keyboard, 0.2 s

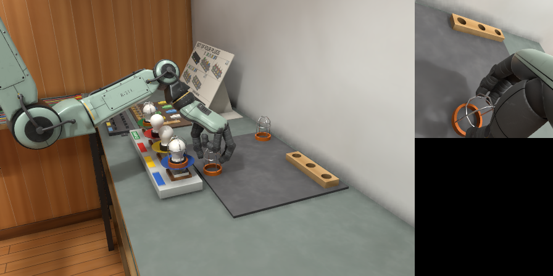R 2 447 920, 0 100 0, 95 0 -32, 48, tips 20 22 149, 31 89 150, 8 89 150, -13 48 74. Base. Camera 512, -1 39 92, 100 3 0

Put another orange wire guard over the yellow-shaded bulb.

> r15 x15 thumb -1 0 0 ring 0 1 -2
